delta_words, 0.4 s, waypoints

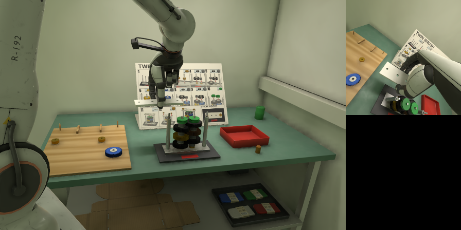R -39 272 852, 1 100 0, -23 0 97, 51, tips 21 31 176, 34 103 178, 9 103 178, -14 59 80, -31 59 73. Base. Camera 459, 2 36 93, 100 -5 0

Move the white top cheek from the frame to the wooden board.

R left 94 down 34 away 32 tipaway 0 close 15t501518496i499491498m500491498r499502499l500500499 B500500500
